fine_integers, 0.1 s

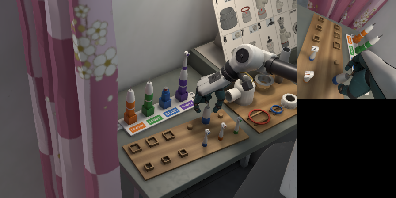R 425 -388 867, 0 0 -100, 80 60 0, 23, tips 15 20 124, 15 73 125, 7 43 74, -10 40 66, -21 39 59. Base. Camera -25 711 1930, 39 -64 -66, -84 -55 4
42499,-38832,86730,14039,28080,-66,2293,1470,2019,12386,1524,7301,12506,661,4321,7363,-1008,3993,6635,-2122,3942,5948,0,0,0

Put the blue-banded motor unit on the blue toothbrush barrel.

42498,-38845,86745,14039,28074,-66,1760,1469,2406,12386,1524,6915,12506,660,4353,7345,-1014,3984,6635,-2087,3947,5953,-9,-7,0
